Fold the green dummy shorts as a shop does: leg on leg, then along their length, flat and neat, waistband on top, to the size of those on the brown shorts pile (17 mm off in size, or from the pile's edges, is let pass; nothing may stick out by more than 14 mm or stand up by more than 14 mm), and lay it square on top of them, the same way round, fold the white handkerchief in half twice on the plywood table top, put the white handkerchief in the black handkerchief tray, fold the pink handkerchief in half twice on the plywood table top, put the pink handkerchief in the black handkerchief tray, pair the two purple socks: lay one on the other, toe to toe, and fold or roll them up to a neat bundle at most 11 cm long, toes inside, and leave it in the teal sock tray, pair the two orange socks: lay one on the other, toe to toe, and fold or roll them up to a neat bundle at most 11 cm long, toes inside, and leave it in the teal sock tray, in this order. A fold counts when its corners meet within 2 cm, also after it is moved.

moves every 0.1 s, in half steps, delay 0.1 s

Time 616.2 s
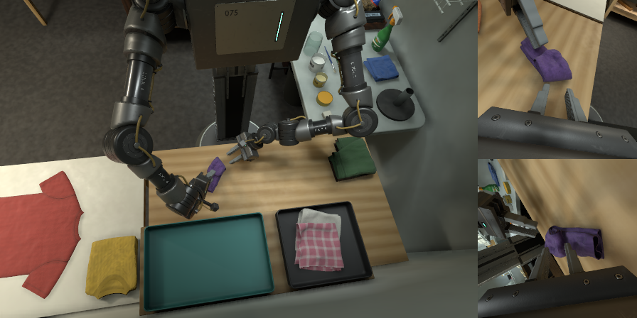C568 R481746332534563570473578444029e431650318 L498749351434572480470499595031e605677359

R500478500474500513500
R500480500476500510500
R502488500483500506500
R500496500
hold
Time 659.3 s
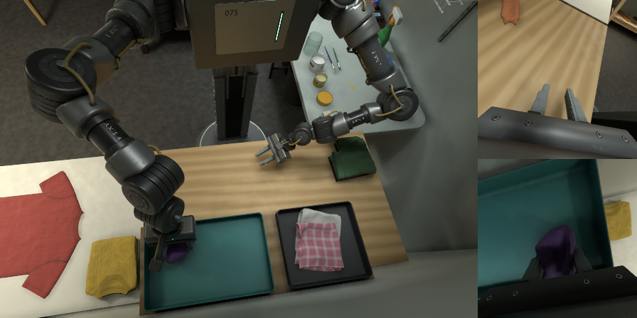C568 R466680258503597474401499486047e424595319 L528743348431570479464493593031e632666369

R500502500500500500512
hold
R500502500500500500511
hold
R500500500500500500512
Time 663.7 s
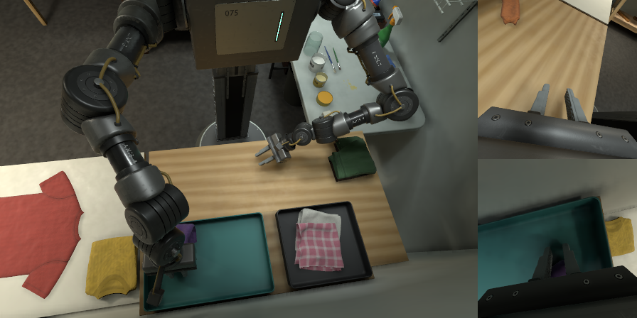C568 R467681242503595469401499486022e434600316 L528743348431570479464493593031e632666369

R498500517
hold
hold
hold
R498500507
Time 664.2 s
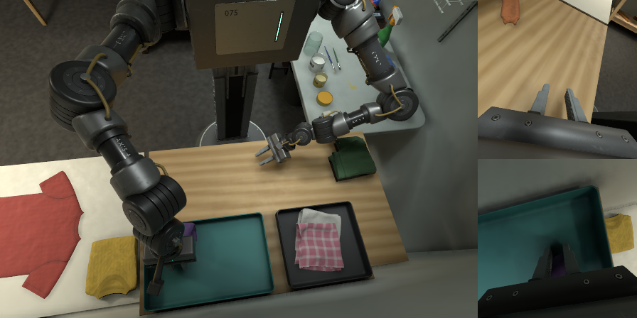C568 R467681246504595469401499486022e431599317 L528743348431570479464493593031e632666369

R497500513
R498500517e489488505
R498498517
R500500516
R500500515
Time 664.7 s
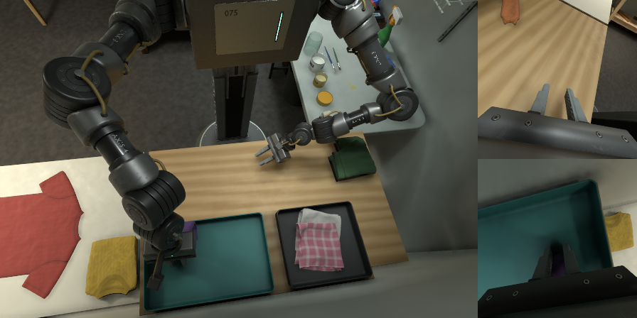C568 R466681248503595469401499486022e429597317 L528743348431570479464493593031e632666369

R501500510
hold
hold
hold
R501500496
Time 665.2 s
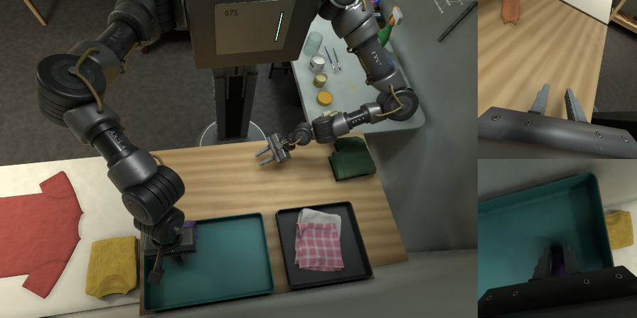C568 R466681250504595469401499486022e427597318 L528743348431570479464493593031e632666369

R501500489
R500500485
R502498485
R502498485
R504498483
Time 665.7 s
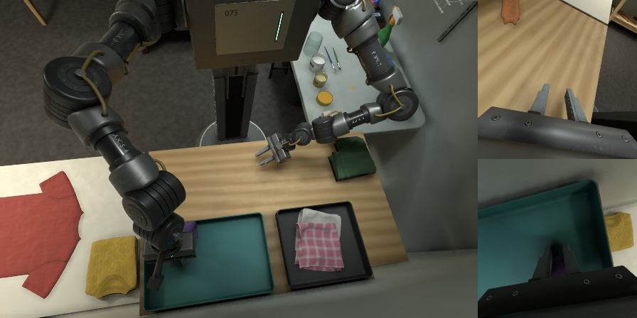C568 R466681248504595469401499486022e429597317 L528743348431570479464493593031e632666369

R503498479
R502496475
R502492475
R503486479500500500509
R501474487
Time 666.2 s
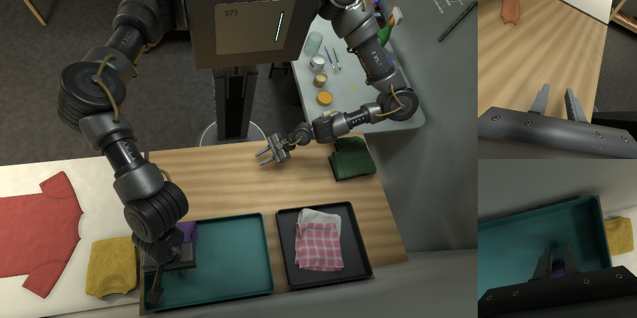C568 R467679242504595470401499486022e435599316 L528743348431570479464493593031e632666369

R501460496500502500513
R500448500
R499444504500500500515
R499446511
R499454521498500499516
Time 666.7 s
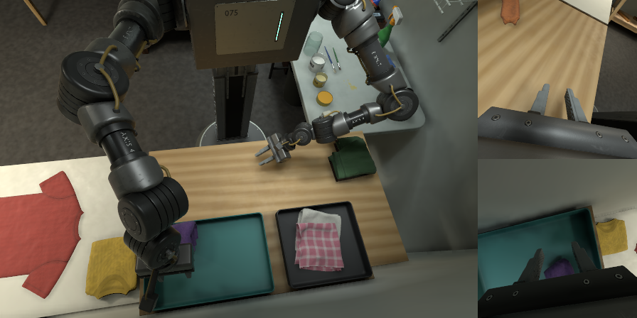C568 R467668241504595469401500487055e437594317 L528743348431570479464493593031e632666369

R497458538496500499500
R494460555496500499516
R493464570
R494468574498500499500
R496480550
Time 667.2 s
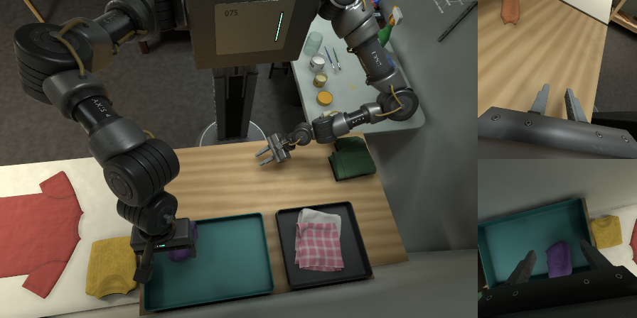C568 R466658253504594467401500487085e426585322 L528743348431570479464493593031e632666369

R499492521
hold
hold
hold
hold
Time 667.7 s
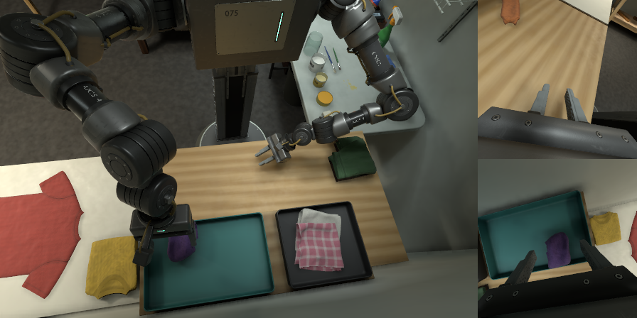C568 R466657258504594466401500487085e421583325 L528743348431570479464493593031e632666369

hold
hold
R500500500
hold
hold
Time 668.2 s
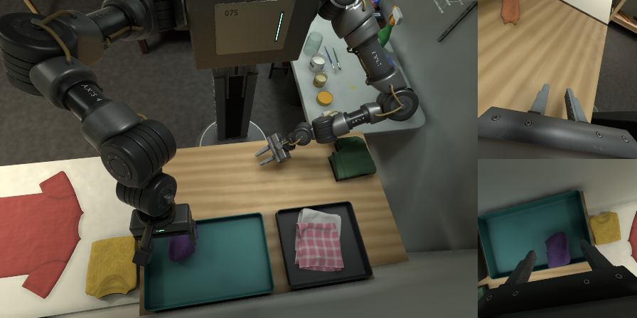C568 R466657258504594466401500487085e421583325 L528743348431570479464493593031e632666369

hold
R501520506504500501503
R504540509509500502505
R507554511513500503500
R506552509513500501500e519520487
R506552507
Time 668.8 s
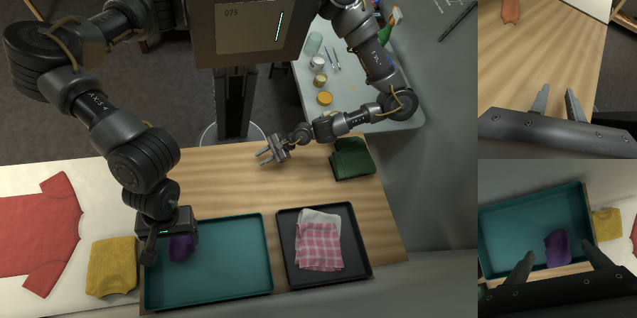C568 R467663259504596471401500487090e423586323 L528743348431570479464493593031e632666369

R502548501502500501500
R502548500
R501548498500500500496
R501540498
R501528498
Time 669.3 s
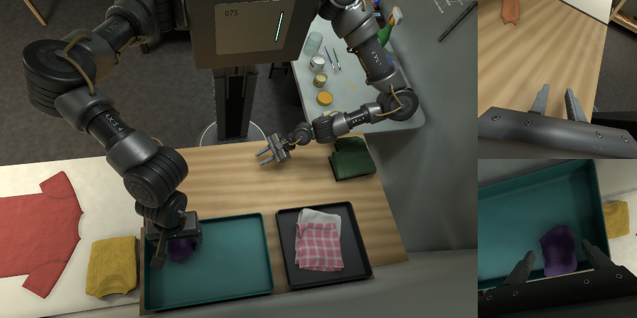C568 R468676260503597475401499487090e425592320 L528743348431570479464493593031e632666369

R500516502
hold
hold
R500498500500500500487
hold
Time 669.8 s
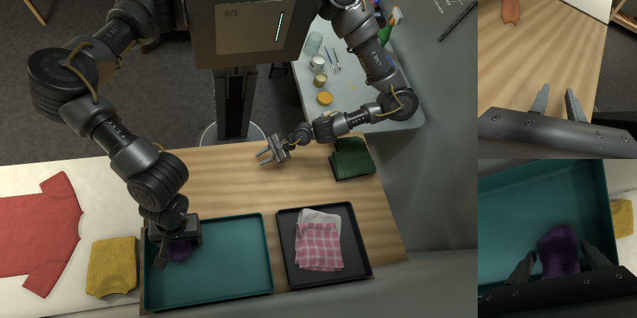C568 R468680260503597475401500487086e424595319 L528743348431570479464493593031e632666369

hold
hold
R500500500500500500487
hold
hold
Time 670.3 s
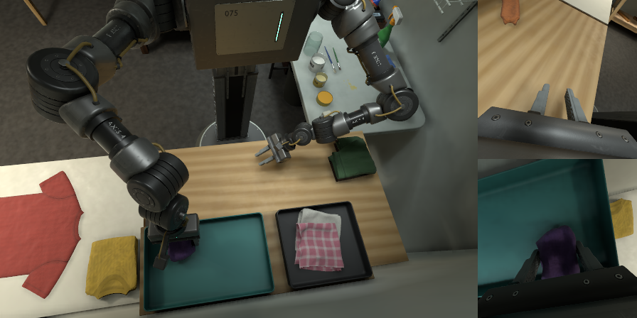C568 R468680260503597475401500487060e425595319 L528743348431570479464493593031e632666369

hold
R500500500500500500492
hold
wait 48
R500498500500500500490
hold
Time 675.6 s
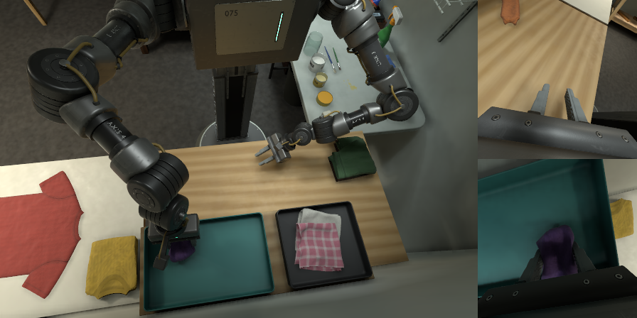C568 R468680259503597475401500487052e425595319 L528743348431570479464493593031e632666369

hold
hold
R500500502500500500493
hold
hold
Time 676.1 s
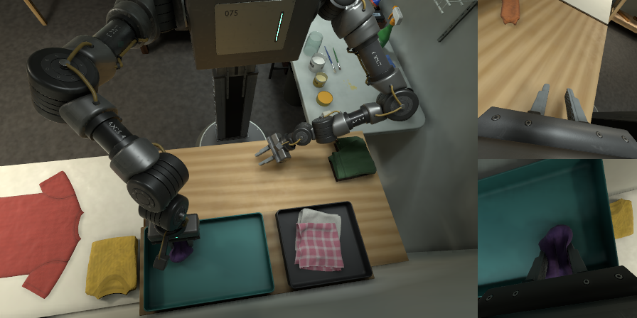C568 R468680259503597475401500487036e425595319 L528743348431570479464493593031e632666369

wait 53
R500500498
hold
hold
hold
R500492502502500501500
R499484504506500500500
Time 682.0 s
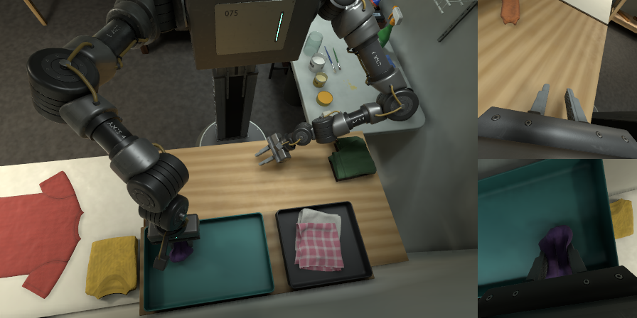C568 R468680259503597475401500487036e425595319 L528743348431570479464493593031e632666369

R499478504511500501500
R500476502511500501500
R501474498
R501474496
R502472491
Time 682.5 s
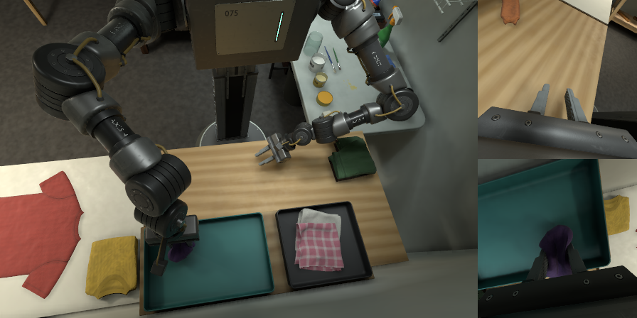C568 R468674259502598481401500487035e428592319 L528743348431570479464493593031e632666369

R501474489
R500482492
hold
hold
hold
R501490487494500500500
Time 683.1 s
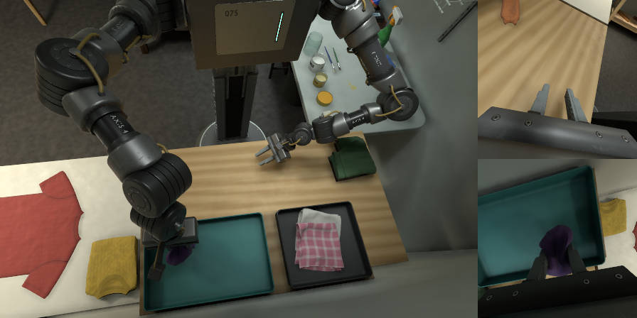C568 R468670258502598481401500487035e430590320 L528743348431570479464493593031e632666369

R503482472485500498500
R503478464481500497500
R503480464483500496500
R503484462483500498500
R501490463481500499500
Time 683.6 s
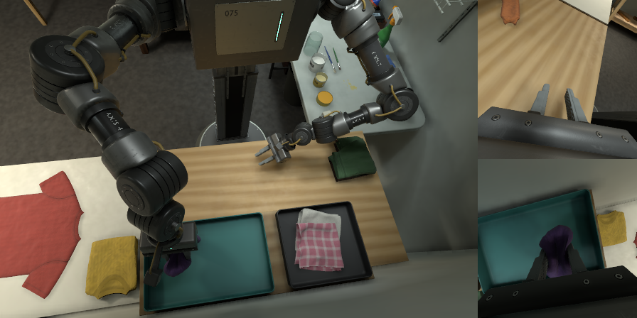C568 R469666251504595470401500487035e429589320 L528743348431570479464493593031e632666369

R503496464483500498500
R502498467483500498500
R504498466485500498500
R504500466485500498500
R503500464485500498500
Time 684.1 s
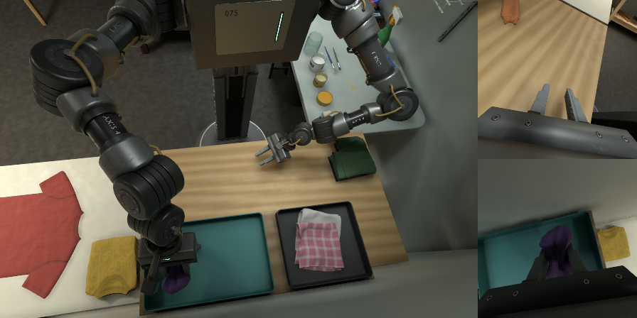C568 R469665242505590456401499487035e428590320 L528743348431570479464493593031e632666369

R502500467485500498500
R500500477
R500500492496500499500
hold
hold
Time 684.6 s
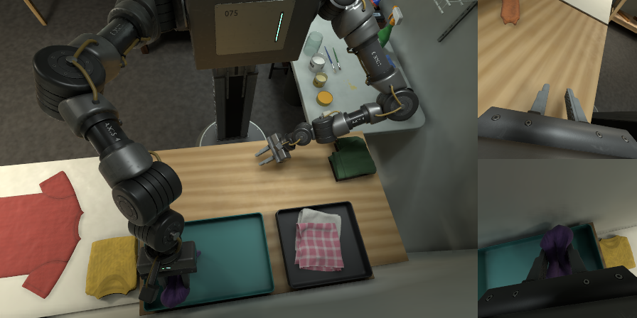C568 R469665236506586449401500487035e428593319 L528743348431570479464493593031e632666369

hold
hold
R498482500496500499500
R498468500494500500500e490476511
R499462502492500500500
R500468502494500500500
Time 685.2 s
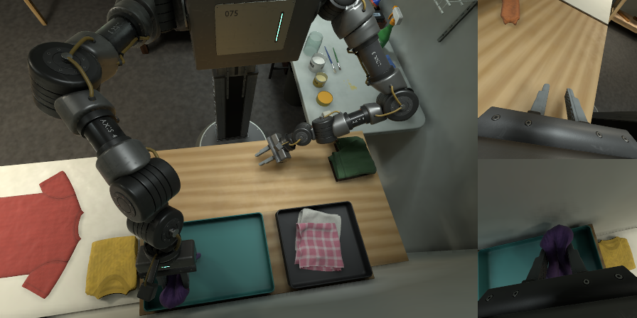C568 R469662236507585447401500487035e427591320 L528743348431570479464493593031e632666369

R500476502496500499500
R502482500496500499500
hold
R500496498
hold
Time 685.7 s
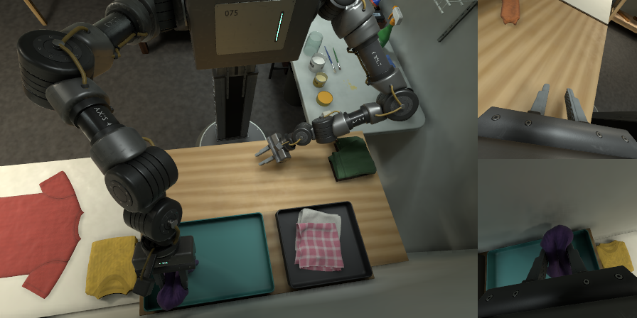C568 R470656236507582443401499487035e425588321 L528743348431570479464493593031e632666369

hold
R500500502
hold
hold
hold
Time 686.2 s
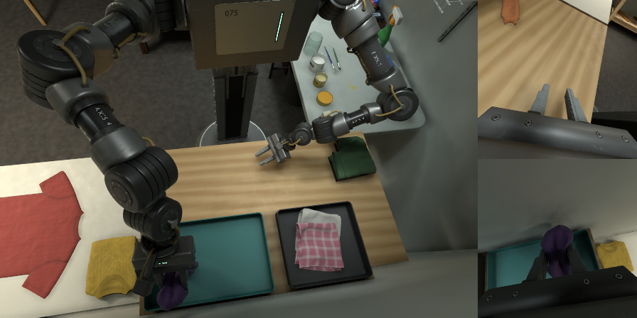C568 R470656236507582443401499487035e425588321 L528743348431570479464493593031e632666369

hold
hold
hold
R499510502
R500520506
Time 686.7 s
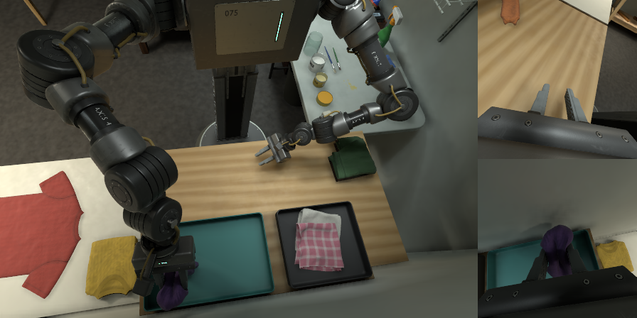C568 R469656236507582443401499487035e425588321 L528743348431570479464493593031e632666369

R499526511
R499522513
R496516516502500500500
R496512517
R497510521504500501500
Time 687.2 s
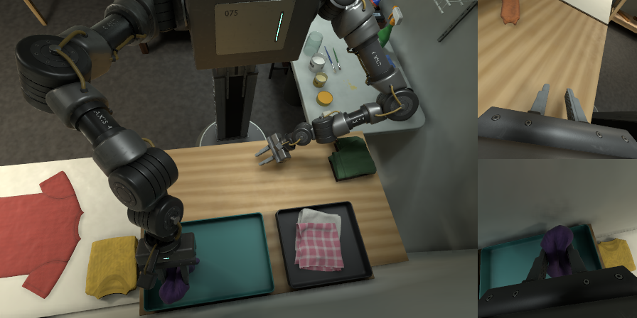C568 R469661239507582444401500487035e423590321 L528743348431570479464493593031e632666369

R498510523506500500500
R496508526506500500500
R496510526509500502500
R495508528511500501500
R497508528511500501500
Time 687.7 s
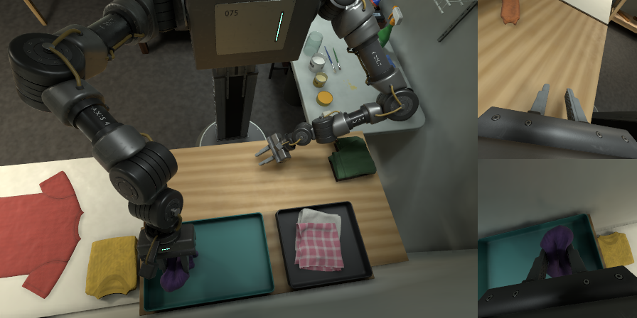C568 R468664244506585448401500487035e421590322 L528743348431570479464493593031e632666369

R498504517
hold
hold
hold
R499504511504500501500
R497508521509500502500
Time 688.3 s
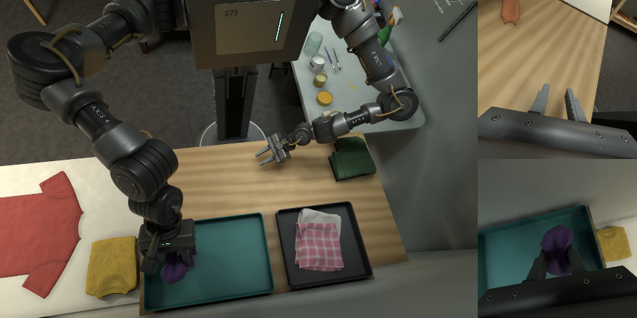C568 R468665248506588452401500487035e420589322 L528743348431570479464493593031e632666369

R496510526511500501500
R497512521511500501500
R497516519511500501500
R498518517513500501500
R498518517515500502500
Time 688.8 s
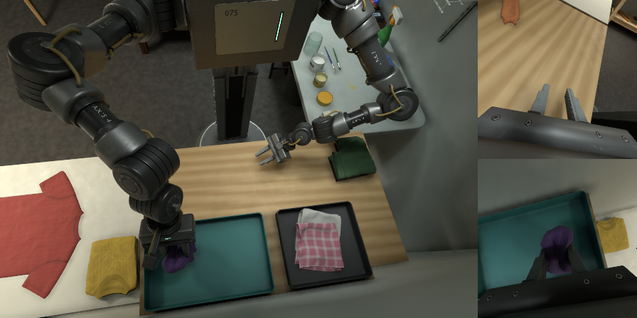C568 R467668253505592460401500487035e421589322 L528743348431570479464493593031e632666369

R498520515515500502500
R499526511517500502500
R500532508519500501500
R499532504515500502500
R499528502511500503500
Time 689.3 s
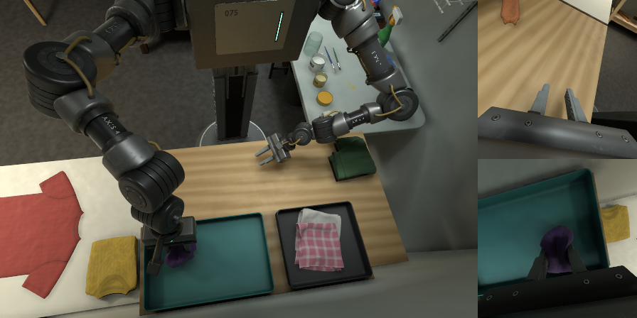C568 R467675256504596474401500487035e425592320 L528743348431570479464493593031e632666369

R500518502507500502500
hold
hold
hold
hold
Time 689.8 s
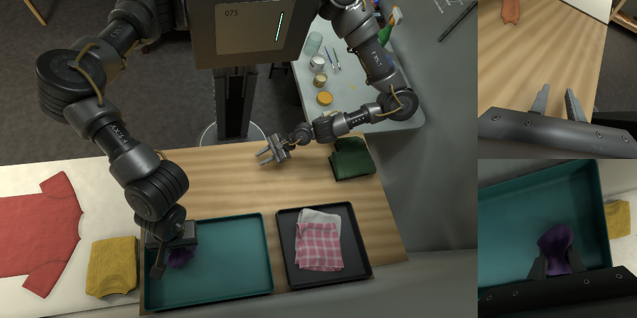C568 R467678257502597478401499487035e428594318 L528743348431570479464493593031e632666369

R500500498500500500511
hold
hold
hold
R500498502500500500512
hold
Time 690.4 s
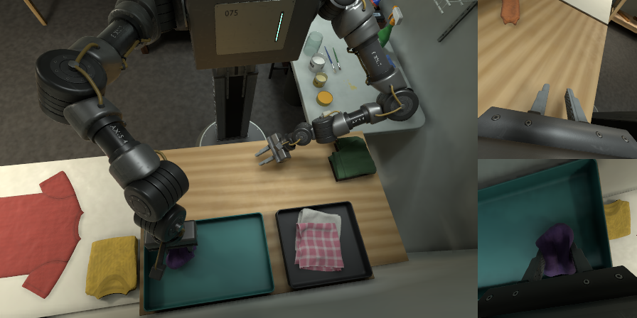C568 R467678256502598478401499487046e428595318 L528743348431570479464493593031e632666369

R500498500500500500513
hold
R500500500500500500513
hold
hold
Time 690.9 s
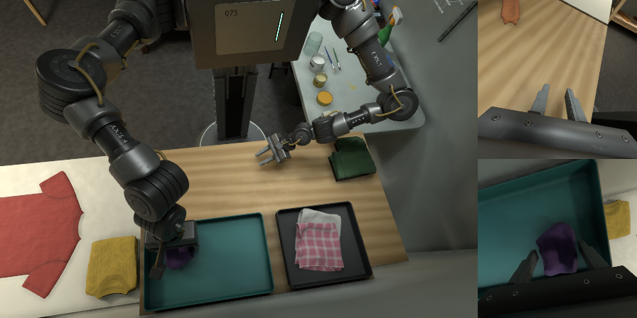C568 R467678256502598478401499487085e428594318 L528743348431570479464493593031e632666369

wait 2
R499488504
R498474507
R498462509e493470512
R499460511
R497450513496500499500
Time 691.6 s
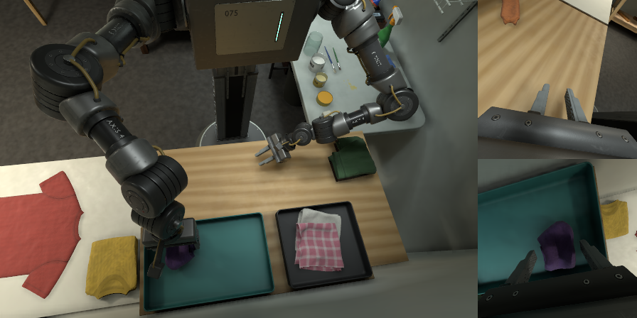C568 R467674257503597478401500487085e427591319 L528743348431570479464493593031e632666369

R498440517491500498500
R497432519489500499500
R495432522489500499500
R496454516491500498500
R500480506
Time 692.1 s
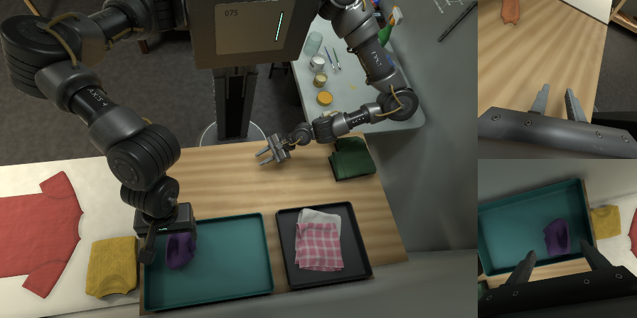C568 R466659262503596471401500487085e421582325 L528743348431570479464493593031e632666369

hold
hold
R502502500
hold
hold
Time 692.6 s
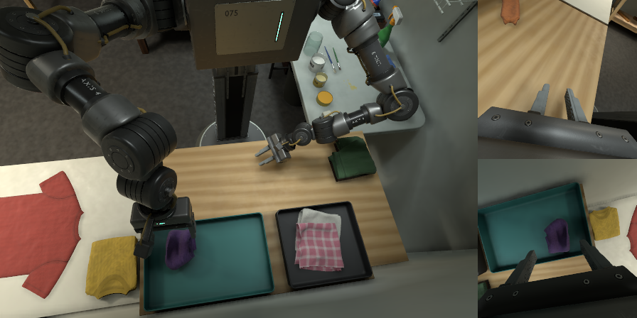C568 R466656262504595469401500487085e420581326 L528743348431570479464493593031e632666369

R500498502
R500500502
hold
hold
hold
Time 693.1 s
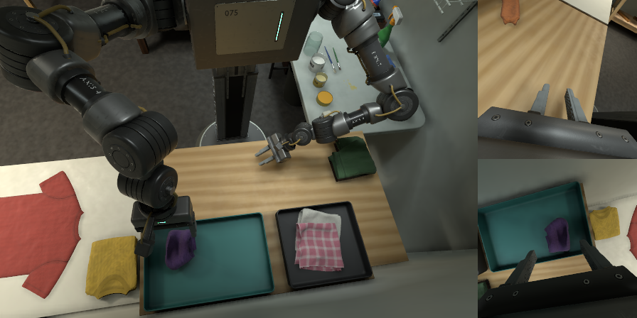C568 R466656263504595469401500487085e420581326 L528743348431570479464493593031e632666369

R498500525500498500500
R499500554500496500500 L502498500
R497504585498494499500e449488526 L506498499500498500500
R496508604498492499496e442488530 L507496496
R496514606497490497500e445494527 L509496494498498499500
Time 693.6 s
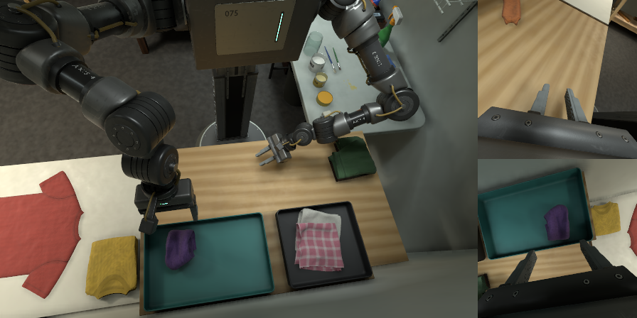C568 R466657274505595468401500484085e414580329 L529743347432570478464493593031e633666370

R500518595497490497497 L512496491498496499500
R503528578498490499500 L513498486498494499500
R506538564500488498500 L516498481499494496500
R510560555500486498500 L520498474499492494500
R509580549497484497497 L524496465499490494503
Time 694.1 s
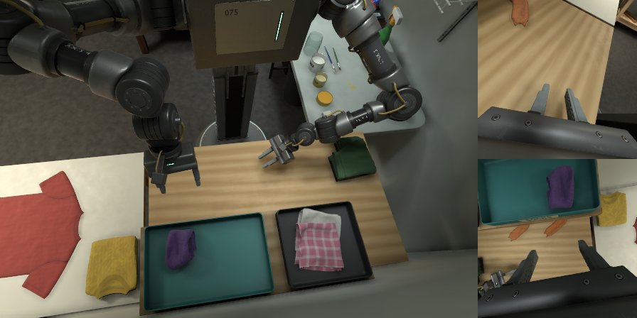C568 R467664295510594467403501475080e404580333 L532742344434571475460495592031e634665370

R507600544498484499500 L526496456499490494500
R508610537497484497500e501568473 L526496450500490492504
R509614527497484497500e503578472 L526498448500490492500
R511612518495484497497 L523498445499490494500
R512608505495484497500 L523500445500490494500
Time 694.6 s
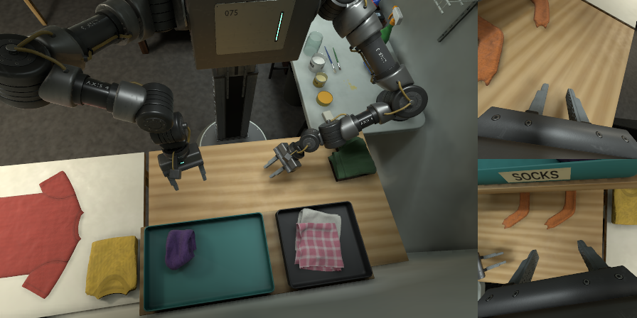C568 R469690304517592466408502462073e403596327 L538741333441574468452499588035e635661368

R511604495495486497500 L520502443500490494500
R509602487495486497500 L521502439501490496503
R510604481495486497500e491590498 L521506437501490496504
R510602475495484497500e494580501 L520506433503488495500
R512598468493484498497e499576502 L517506430503488495500
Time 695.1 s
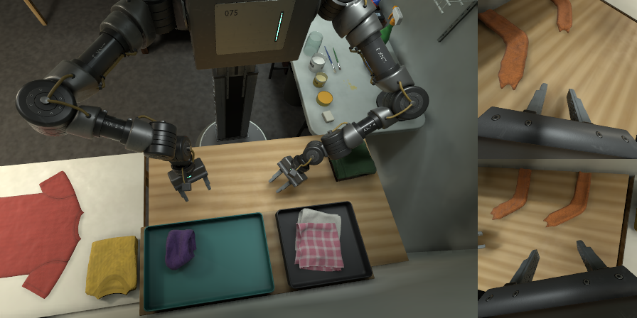C568 R472716302523591465413502450074e402620323 L543742317447577464444500583039e632658364

R514592465493486498500 L516508428500490494500
R517586463495486497500 L513510429500490494500
R521578453496488499500 L509514430503492495500
R524572440496488499500 L503518425503492497500
R529566428496490499500 L498524422504494499500
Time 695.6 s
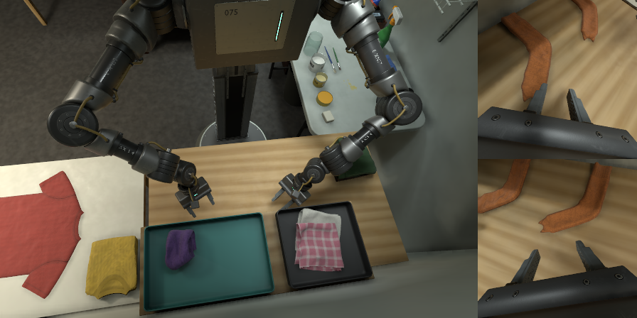C568 R476739293527589464420501440071e405637323 L546745299453580462438501578039e624657357

R531560420498490499500 L493526423504494499500
R527546429498492499500 L492524436
R520530443498494499500 L490518453502496500500
R513514470 L496510476
R507502488498498500500 L498502492
